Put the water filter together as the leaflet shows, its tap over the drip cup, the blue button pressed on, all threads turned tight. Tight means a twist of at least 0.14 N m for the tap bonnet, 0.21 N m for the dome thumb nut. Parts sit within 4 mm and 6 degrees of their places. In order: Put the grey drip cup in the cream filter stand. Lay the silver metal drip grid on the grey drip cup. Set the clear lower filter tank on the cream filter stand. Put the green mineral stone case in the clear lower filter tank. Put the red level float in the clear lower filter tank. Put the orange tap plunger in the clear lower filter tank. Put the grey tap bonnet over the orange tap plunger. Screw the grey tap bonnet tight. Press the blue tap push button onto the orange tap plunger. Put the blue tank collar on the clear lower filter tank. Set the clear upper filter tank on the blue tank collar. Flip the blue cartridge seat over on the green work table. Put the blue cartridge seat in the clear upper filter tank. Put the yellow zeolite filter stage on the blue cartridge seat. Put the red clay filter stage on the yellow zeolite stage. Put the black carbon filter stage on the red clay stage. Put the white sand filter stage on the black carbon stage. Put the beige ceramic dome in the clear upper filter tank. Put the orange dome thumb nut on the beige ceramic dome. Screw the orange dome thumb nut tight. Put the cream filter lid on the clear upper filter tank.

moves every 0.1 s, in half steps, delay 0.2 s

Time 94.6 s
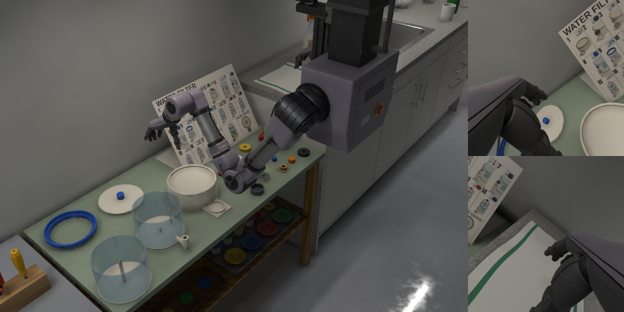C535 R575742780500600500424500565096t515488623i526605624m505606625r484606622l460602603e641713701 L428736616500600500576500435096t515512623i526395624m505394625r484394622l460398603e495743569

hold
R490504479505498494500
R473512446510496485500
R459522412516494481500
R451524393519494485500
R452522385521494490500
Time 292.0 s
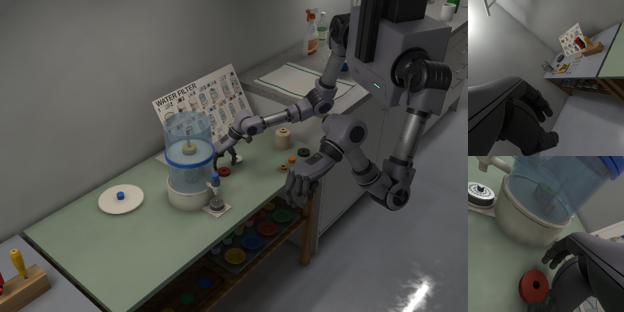C535 R476800666500600500406500467064t515507624i524586626m505586625r489540566l473537559e577733684 L534702489485593467591526533024t515473624i522433626m505434625r489460566l473462559e608728528

R498524499
R500514500
hold
hold
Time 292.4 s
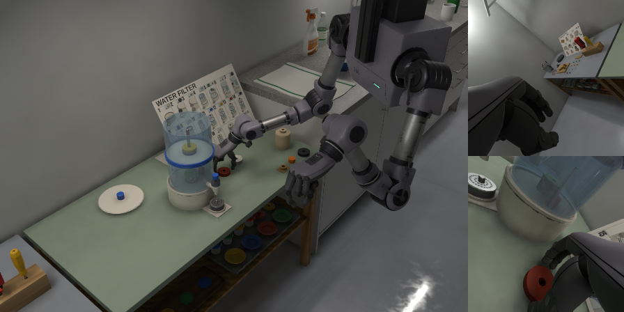C535 R476806666500600500406500467064t515507624i524586626m505586625r489540566l473537559e575733682 L534702489485593467591526533024t515473624i522433626m505434625r489460566l473462559e608728528

hold
R502502501t500505501i500498500m500496500
Rt500506500i500497499m500495500
R500502500i500497500m500495500
Rt500504500i500496500m500495500
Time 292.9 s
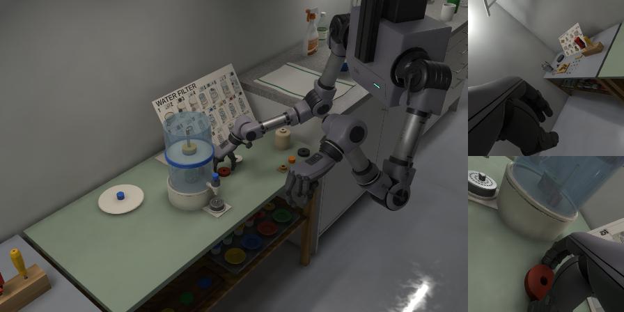C535 R476807666500600500406500467060t515509625i524585626m505584625r489540566l473537559e575733682 L534702489485593467591526533024t515473624i522433626m505434625r489460566l473462559e608728528

Rt500504500m500498500
Rt501520497i499489499m500490498r500500498l500500499
Rt503536491i499482497m500483495r500500497l500500497
Rt503537489i499481496m500481494
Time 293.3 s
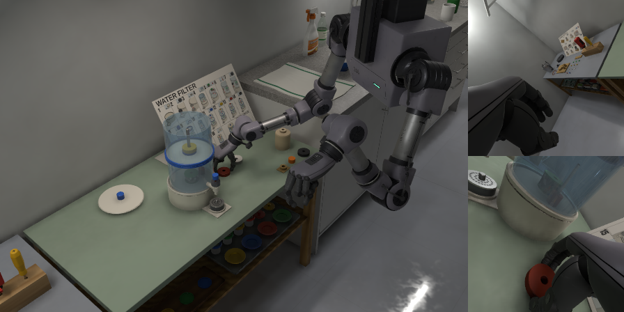C535 R476807666500600500406500467052t515514624i524581626m505580626r489540566l473537559e575733681 L534702489485593467591526533024t515473624i522433626m505434625r489460566l473462559e608728528

R500494500t502531492i499483497m500482495r500500497
R499460502t502526494i499485498m500485496r500500497l500500498
R497422501t502524495i499487498m500486497l500500498
R495390502t502523495m500487497r500500497l500500498
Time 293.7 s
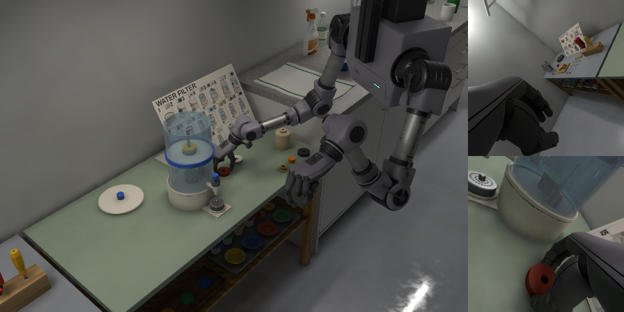C535 R476806666500600500406500467047t515516624i523579625m505579625r489540562l473537556e575733682 L534702489485593467591526533024t515473624i522433626m505434625r489460566l473462559e608728528

R492378503503502499500t502522495i499488498l500501498
R488372501r500501497l500501498
R485368499502502501500t502521496i499489499m500488497l500501498
R483370498502502501500r500501498l500501498
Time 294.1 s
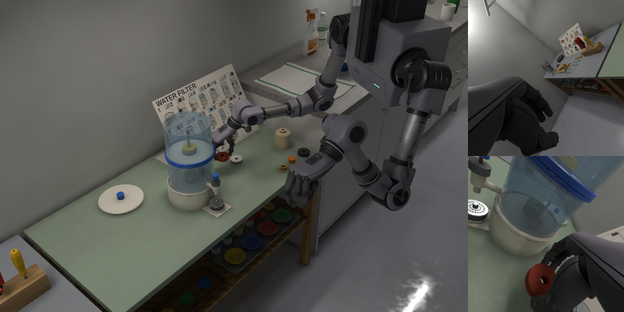C535 R475783666500600501405500468048t514516624i523579625m505578625r489540559l473538554e578732688 L534702489485593467591526533024t515473624i522433626m505434625r489460566l473462559e608728528

R481370497504504502500t503521496r500501498
R482372496504504502500l500501499
R482372496504506502500r500501499l500501499
R480374495503506504500
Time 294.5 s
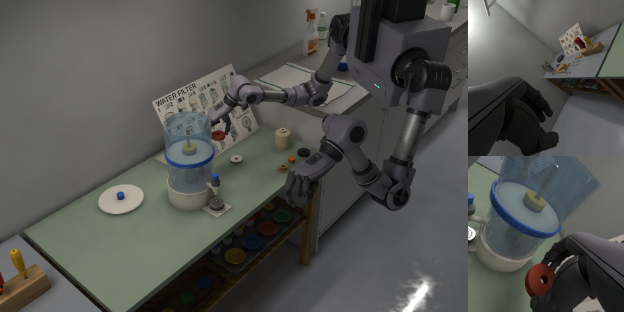C535 R472756666498600503405499470048t515516624i523579626m505578625r488542556l472539551e572729693 L534702489485593467591526533024t515473624i522433626m505434625r489460566l473462559e608728528

R479372489502506505500
R476380477500506504500
R468388462497506505500
R456408440494504504500
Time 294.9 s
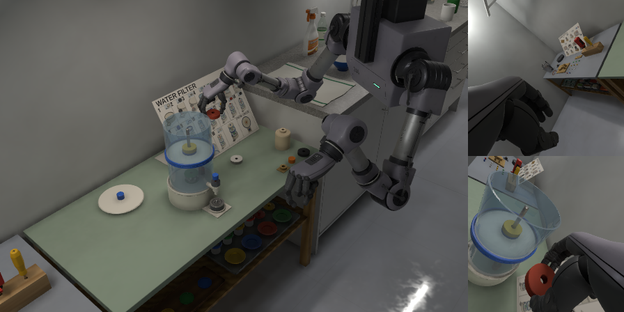C535 R468730664495600505404497474048t516516624i523579626m505578625r488543556l472540551e560726693 L534702489485593467591526533024t515473624i522433626m505434625r489460566l473462559e608728528

R446436424492500498500
R437466406492494494500
R433492397494490490500
R443512404496490489500t501521496
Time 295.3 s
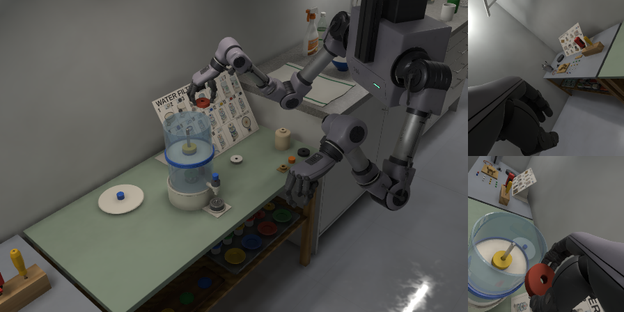C535 R458713651495600500403495476048t516516624i523579626m505578625r488543556l472540551e544722675 L534702489485593467591526533024t515473624i522433626m505434625r489460566l473462559e608728529

R456522418498490490500
R471530441499492493500
R484534465
R494540486500498500500
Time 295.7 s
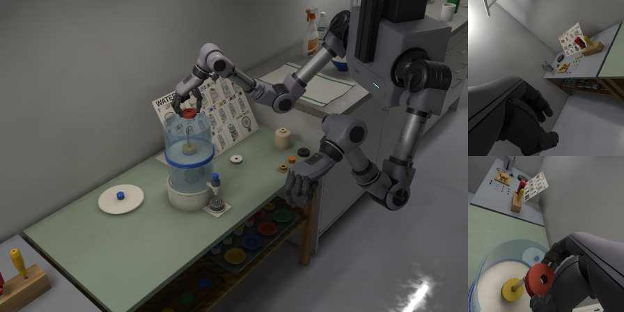C535 R447716633503600498405502469048t515516624i523579626m505578625r488543556l472540551e534714653 L534702489485593467591526533024t515473624i522433626m505434625r489460566l473462559e608728529

R498544495
R500530500
hold
R499502502
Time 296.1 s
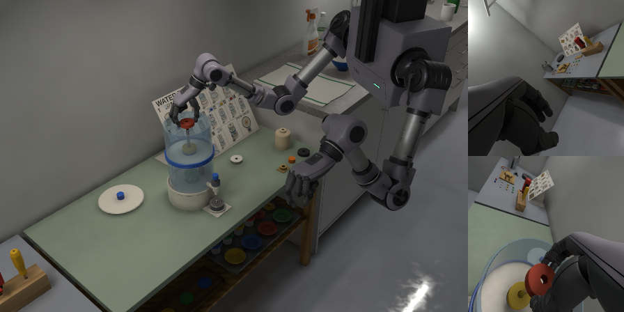C535 R446724630504600498406503467048t515516624i523579626m505578625r488543556l472540551e536714650 L534702489485593467591526533024t515473624i522433626m505434625r489460566l473462559e608728528

hold
hold
hold
R500506500498500499500
R500512500
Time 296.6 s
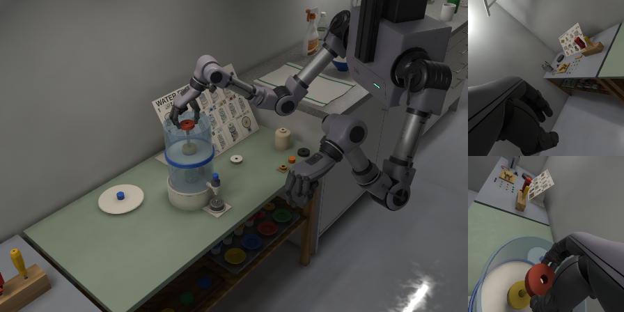C535 R446724630503600498406502467048t515516624i523579626m505578625r488543556l472540551e536715650 L534702489485593467591526533024t515473624i522433626m505434625r489460566l473462559e608728528

R500516500
R500518500
R500530500
R500546500
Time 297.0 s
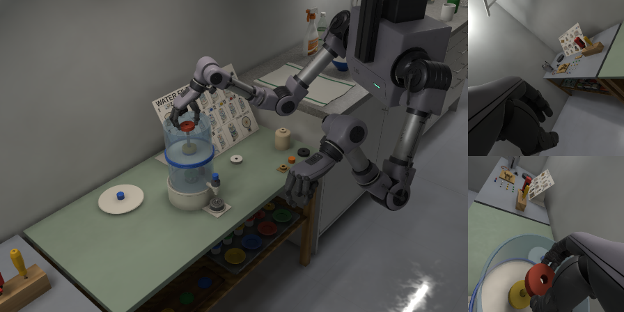C535 R446726630504600497405502467048t515516624i523579626m505578625r488543556l472540551e537715651 L534702489485593467591526533024t515473624i522433626m505434625r489460566l473462559e608728528

R500566500
R500578500
R500572500
R500550500
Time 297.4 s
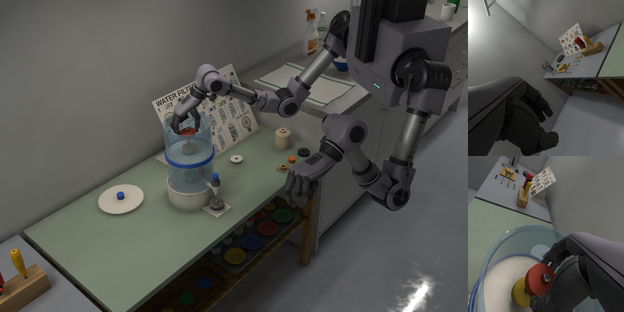C535 R446735630504600497406503467048t515516624i523579626m505578625r488543556l472540551e540718652 L534702489485593467591526533024t515473624i522433626m505434625r489460566l473462559e608728528

R500526500
hold
hold
Rt500516498i500492499m500492499
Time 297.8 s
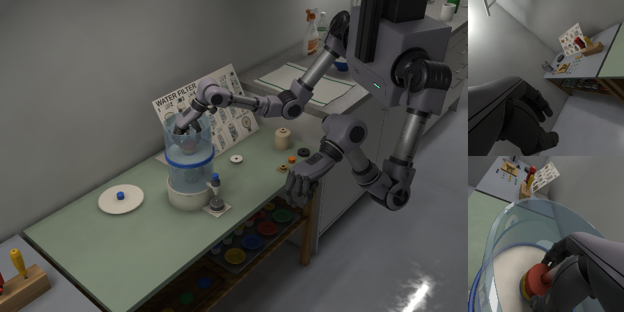C535 R446746630504600497406502467048t515516624i523579626m505578625r488543556l472540551e543720653 L534702489485593467591526533024t515473624i522433626m505434625r489460566l473462559e608728528

Rt500505500i500497500m500497500
R500500500t501500500i500501500m500501500
Rt501500500
R500496500t501500500i500501500m500501500
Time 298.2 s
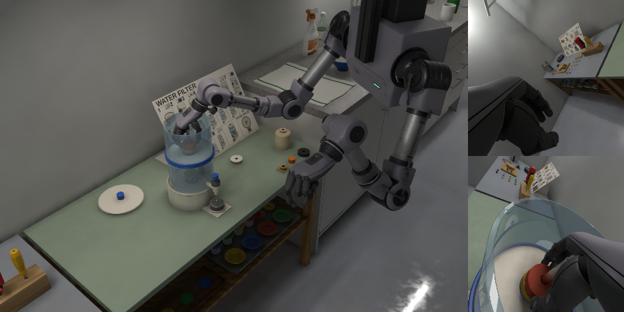C535 R446746630503600497406502467050t515514624i523579626m505579625r488543556l472540551e543720653 L534702489485593467591526533024t515473624i522433626m505434625r489460566l473462559e608728528

R500486500i500501500m500501500
R500458500t500498500i500503500m500503500
R500428500t499493500i501507500m500507500r500499503l500499502
R498404499t499490500i501509500m500509500r500498506l500499504
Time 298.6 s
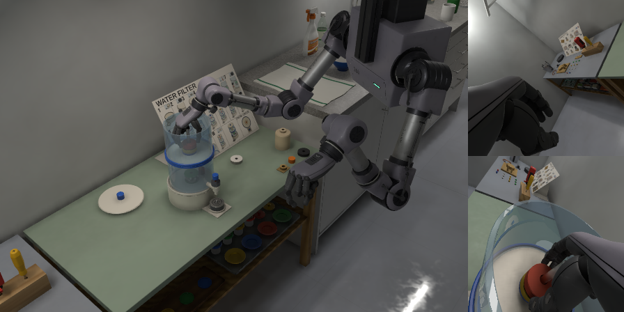C535 R446745630504600497406503467053t516513625i524581626m505580625r488543556l472540551e543720653 L534702489485593467591526533024t515473624i522433626m505434625r489460566l473462559e608728528

R498398499t500489500i501510500m500510500r500498508l500499504
R499412502m500507500l500499505
R506432505500502500500t500496500i500503500r500499504l500499505
R529452523499514502500
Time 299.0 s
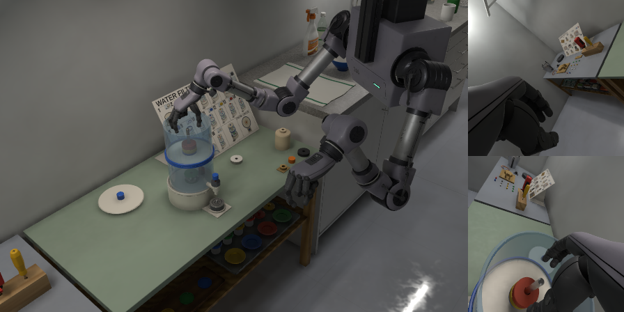C535 R446726630503600497405502467074t515502625i525592626m505591625r489540562l473539554e538716651 L534702489485593467591526533024t515473624i522433626m505434625r489460566l473462559e608728528

R553462542499528506500r500500502
R580478560498542508500
R599490570496548509500l500500501
R610504570494548508500
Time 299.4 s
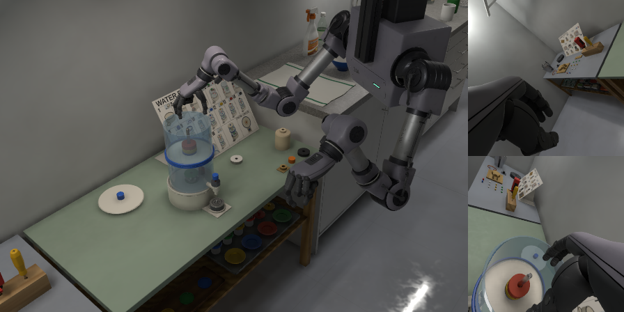C535 R453716636499600496402499480079t515500625i525593626m505593625r489540566l473538559e538716652 L534702489485593467591526533024t515473624i522433626m505434625r489460566l473462559e608728528

R613516570495546506500
R614530568496546503500
R611542564499542502500
R608554561501538498500
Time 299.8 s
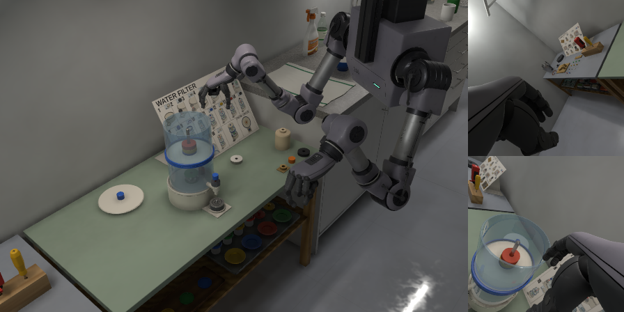C535 R475717650491599493401492514079t515500625i525593626m505593625r489540566l473538560e555728657 L534702489485593467591526533024t515473624i522433626m505434625r489460566l473462559e608728528

R603560558502536496500
R601568557503536495500
R598570555504536493500
R598574553504536491500
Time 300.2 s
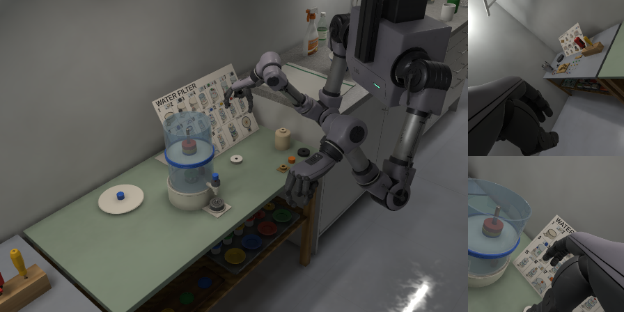C535 R496727662490599495409493540079t515500625i525593626m505593625r489540566l473538560e579736662 L534702489485593467591526533024t515473624i522433626m505434625r489460566l473462559e608728528

R595574552504536493500
R594574549504536493500
R594574549501536494500
R592574548501534494500
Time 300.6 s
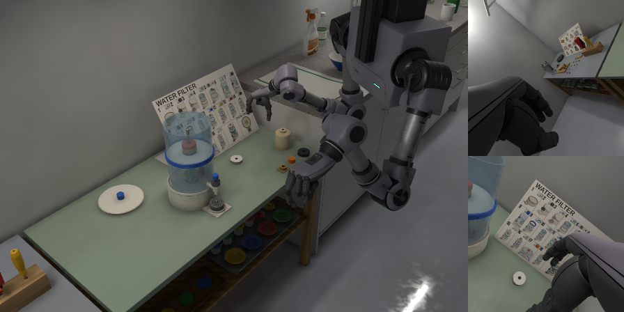C535 R517742673494600500422496562079t515500625i525593626m505593625r489540566l473538560e606736667 L534702489485593467591526533024t515473624i522433626m505434625r489460566l473462559e608728528

R594576549502534496500
R594580549502536496500
R593582546499536497500
R586582547499532497500
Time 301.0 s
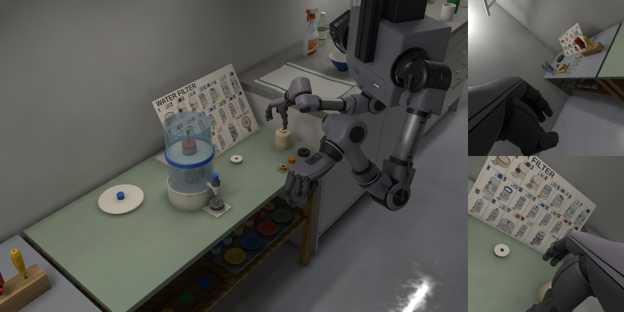C535 R536758683498600501439498579079t515500625i525593626m505593625r489540566l473538560e629728674 L534702489485593467591526533024t515473624i522433626m505434625r489460566l473462559e608728528

R583584548499530497500
R579588548498530499500
R571592546498528499500
R559594543498524499500
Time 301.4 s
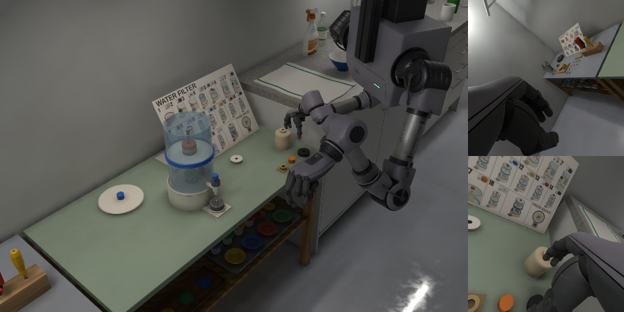C535 R554776692500600501459499591079t515500625i525593626m505593625r489540566l473538560e644717683 L534702489485593467591526533024t515473624i522433626m505434625r489460566l473462559e608728528

R543588535500518500500
R525572521500512500500
R513556511
R503530504500502500500
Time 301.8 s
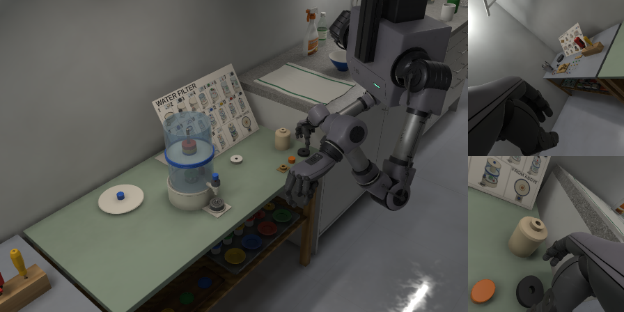C535 R566795700500600500474500597079t515500625i525593626m505593625r489540566l473538560e646713690 L534702489485593467591526533024t515473624i522433626m505434625r489460566l473462559e608728528

hold
hold
hold
hold
R500516500t500501500m500498500
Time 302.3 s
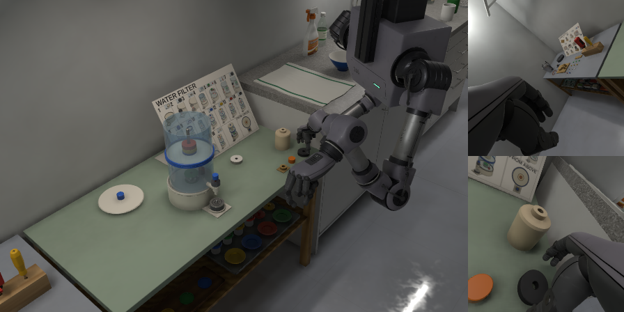C535 R567800701500600500476500597079t515500625i525593626m505593625r489540566l473538560e645714690 L534702489485593467591526533024t515473624i522433626m505434625r489460566l473462559e608728528

R500532500t500504500i500496500m500495500
R501536498t500508500i499493500m500492500
R501528498t500510500i499490500m500490500
R500516500t500511500i499490500m500490500
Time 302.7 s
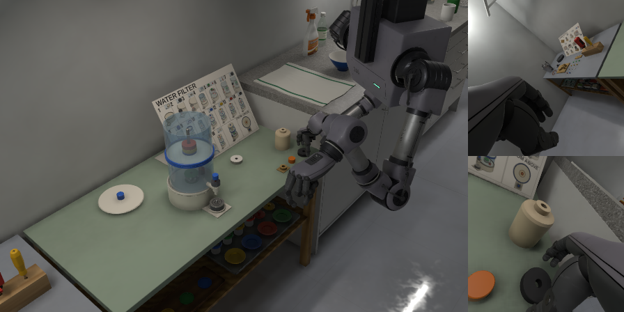C535 R567804701500600500476500597074t515502625i525591626m505590625r489540566l473538560e644716689 L534702489485593467591526533024t515473624i522433626m505434625r489460566l473462559e608728528

Rt500508500i500496500m500495500
Rt500503500i500496500m500496500
R500500500t500502500i500497500
Rt501514498i499492499m500492498r500500499l500500499
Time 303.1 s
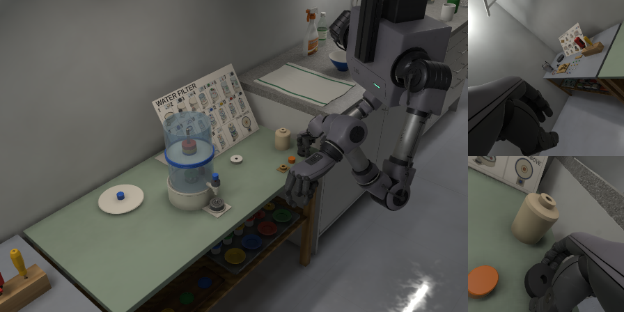C535 R567807701500600500476500597053t515513625i524581626m505580625r489540566l473538560e642717688 L534702489485593467591526533024t515473624i522433626m505434625r489460566l473462559e608728528

Rt502531493i499485497m500485496r500500497l500500497
Rt503536490i499483497m500483495
Rt502527494i499487498m500487497r500500497
R498494499t502521496i499490499m500490498r500500497l500500498
R494464495t502523495i499488498m500489497l500500498
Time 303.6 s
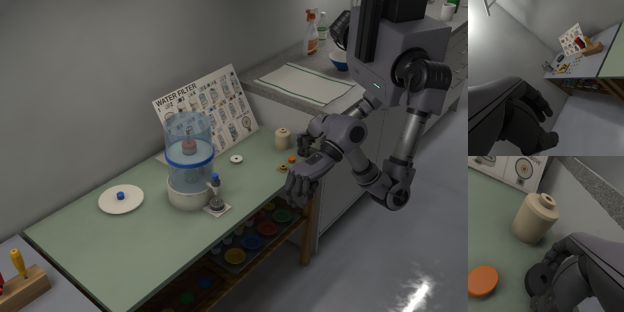C535 R567807701500600500475500597047t515516624i523579625m505578625r489540564l473538557e642717688 L534702489485593467591526533024t515473624i522433626m505434625r489460566l473462559e608728528

R483430489500498500500m500488497r500500497l500500498
R462406477502494501500l500500498
R440398463502492501500r500501497l500501498
R423398453502490501500r500501497l500501498
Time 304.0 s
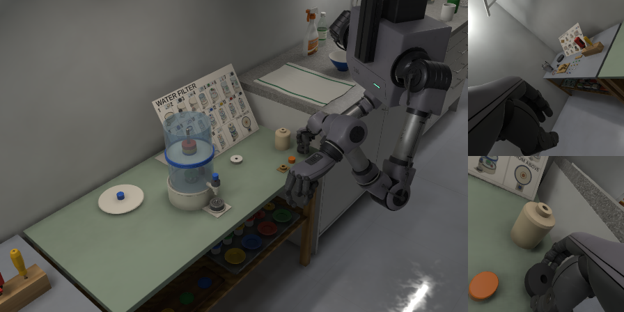C535 R565800700500600500475500597048t515516624i523579625m505578625r489540560l473538555e644716688 L534702489485593467591526533024t515473624i522433626m505434625r489460566l473462559e608728528

R415402451503488499500
R411410454504488502500r500501498l500501498
R408412452504488502500
R407418454501488503500
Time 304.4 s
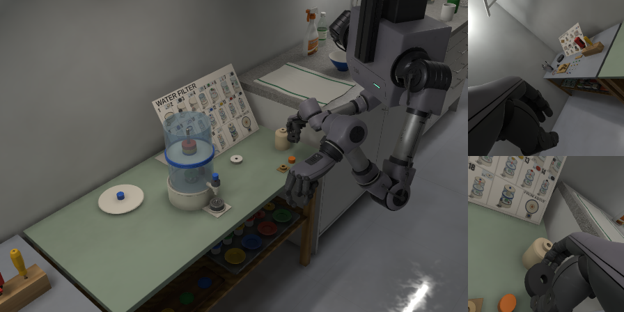C535 R551779692500600501469499595048t515516624i523579625m505578625r488541557l473539553e639721682 L534702489485593467591526533024t515473624i522433626m505434625r489460566l473462559e608728528

R403418452500488504500
R402420454500488504500
R401418453500486504500
R402422454498486504500
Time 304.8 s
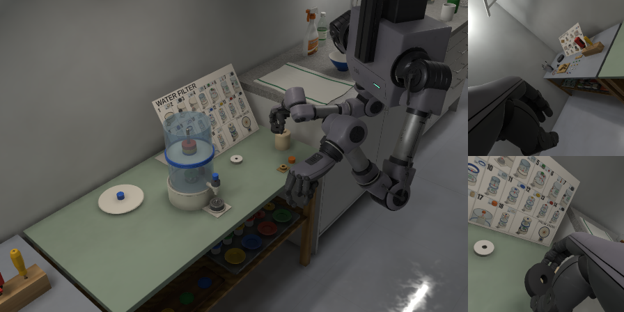C535 R532762682497600502461497592048t515516624i523579625m505578625r488542556l472540551e622731670 L534702489485593467591526533024t515473624i522433626m505434625r489460566l473462559e608728529

R402420454498488504500
R405420453500488504500
R406420451500488504500
R404420446497488505500
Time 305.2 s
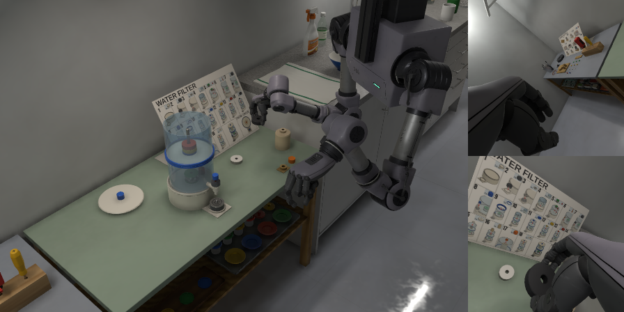C535 R511745673495600501452496588048t515516624i523579625m505578625r488542556l472540551e597736659 L534702489485593467591526533024t515473624i522433626m505434625r489460566l473462559e608728529

R406424447498488504500
R403426443498488504500
R401430439499490502500
R399438434497492501500
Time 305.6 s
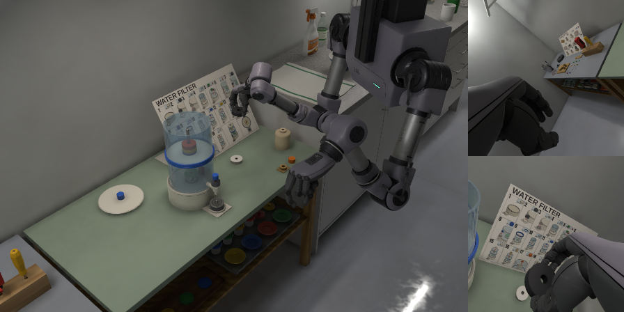C535 R492729662492600500445495583048t515516624i523579625m505578625r488542556l472540551e572733647 L534702489485593467591526533024t515473624i522433626m505434625r489460566l473462559e608728529

R397448429498494499500
R394462425497498496500
R393478422496500496500
R402498427495504493500
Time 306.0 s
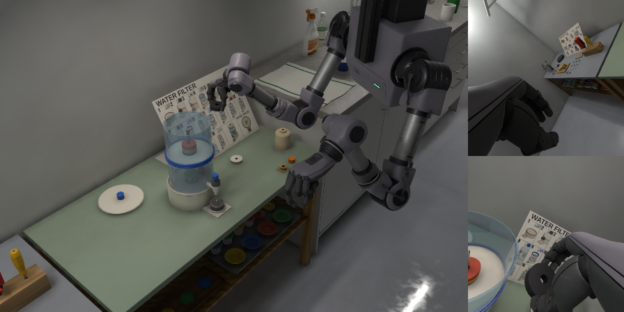C535 R471716649492600499440496580048t515516624i523579625m505578625r488542556l472540551e551721637 L534702489485593467591526533024t515473624i522433626m505434625r489460566l473462559e608728529

R413514432495506493500
R440528450496506494500
R465540467497504496500
R484550483
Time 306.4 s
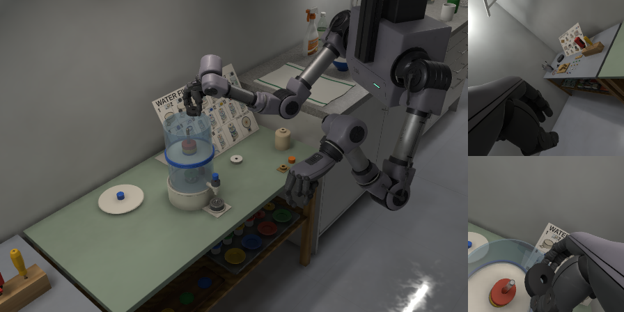C535 R451714634498600497442502581048t515516624i523579625m505578625r488542556l472540551e535706631 L534702489485593467591526533024t515473624i522433626m505434625r489460566l473462559e608728529

R496550496t503524495r500501500
R500534500
hold
hold
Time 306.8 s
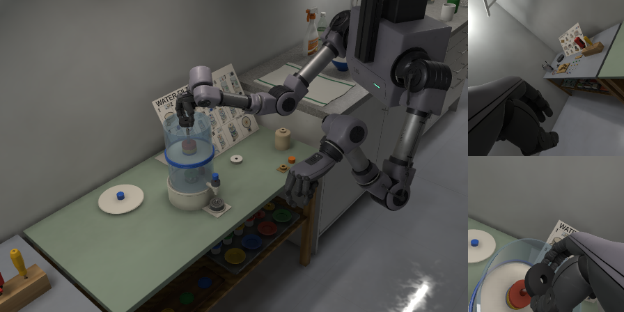C535 R446723629500600496443503582048t515516624i523579625m505578625r488542556l472540551e534703630 L534702489485593467591526533024t515473624i522433626m505434625r489460566l473462559e608728528

R500500500
R502502501
R502508501
R502516501
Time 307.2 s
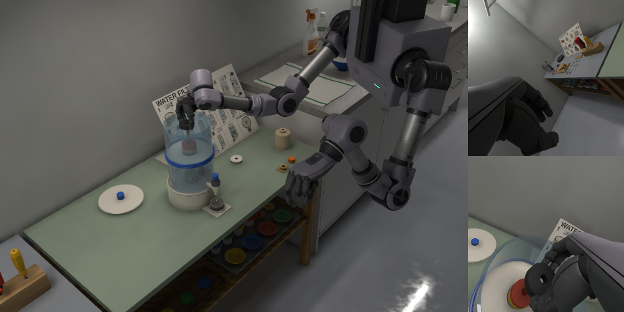C535 R446724629499600495443503582048t515516624i523579625m505578625r488543556l472540551e534704630 L534702489485593467591526533024t515473624i522433626m505434625r489460566l473462559e608728528

R502520501500502500500
R500522500
R500544500
R500568500
